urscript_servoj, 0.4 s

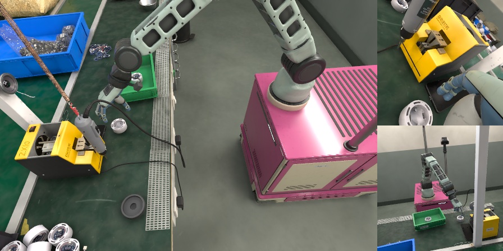R joints -6 33 11 87 8 24 -22, 997 141 77, 0 -1 -100, 88 48 0, 72, tips 13 -3 105, 20 82 105, 5 82 105, -9 34 56, -18 33 50. Camera 746 637 638, 0 -60 -80, -100 6 -4
servoj([-0.0973, 0.5804, 0.1916, 1.5259, 0.1317, 0.4235, -0.3778])
rq_move(26)
set_thumb([0.013, -0.003, 0.105])
set_index([0.020, 0.082, 0.105])
set_middle([0.005, 0.082, 0.105])
set_ring([-0.009, 0.034, 0.056])
set_little([-0.018, 0.033, 0.050])

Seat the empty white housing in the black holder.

servoj([-0.0999, 0.5968, 0.2009, 1.5254, 0.1356, 0.4050, -0.3818])
set_ring([-0.009, 0.035, 0.055])
